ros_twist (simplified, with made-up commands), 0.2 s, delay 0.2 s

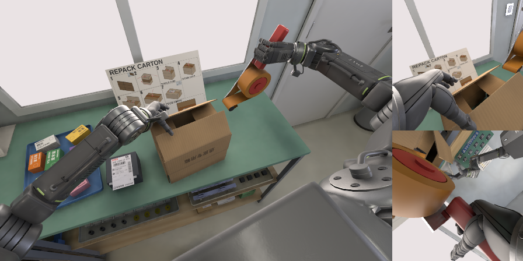R 562 -460 1233, 96 27 -5, -26 96 7, 11, tips -5 0 103, 14 24 74, 5 24 69, -7 19 66, -16 24 66. L 511 -128 1102, -3 -51 -86, -97 21 -9, 81, tips 13 11 103, 18 -89 104, 4 -90 105, -10 -90 102, -23 -85 87. Base. Head -26 53. Camera 121 -36 1571, 54 -26 -80, -44 -90 0

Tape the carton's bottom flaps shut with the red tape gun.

right_twist: {linear: {x: 0.000, y: 0.037, z: -0.094}, angular: {x: -0.08, y: 0.05, z: 0.00}}
right_gripper: {position: 0.009}
right_thumb: {thumb_x: 0.000, thumb_y: 0.000, thumb_z: 0.000}
right_index: {index_x: 0.000, index_y: 0.000, index_z: 0.000}
right_middle: {middle_x: 0.000, middle_y: 0.000, middle_z: 0.000}
right_ring: {ring_x: 0.000, ring_y: 0.000, ring_z: 0.000}
right_little: {little_x: 0.000, little_y: 0.000, little_z: 0.000}
left_twist: {linear: {x: -0.003, y: 0.005, z: -0.096}, angular: {x: 0.00, y: 0.00, z: 0.00}}
left_gripper: {position: 0.081}
left_thumb: {thumb_x: 0.000, thumb_y: 0.000, thumb_z: 0.000}
left_index: {index_x: 0.000, index_y: 0.000, index_z: 0.000}
left_middle: {middle_x: 0.000, middle_y: 0.000, middle_z: 0.000}
left_ring: {ring_x: 0.000, ring_y: 0.000, ring_z: 0.000}
left_little: {little_x: 0.000, little_y: 0.000, little_z: 0.000}
cmd_vel: {linear: {x: 0.000, y: 0.000}, angular: {z: 0.00}}
head: {pan: 0.00, tilt: 0.00}
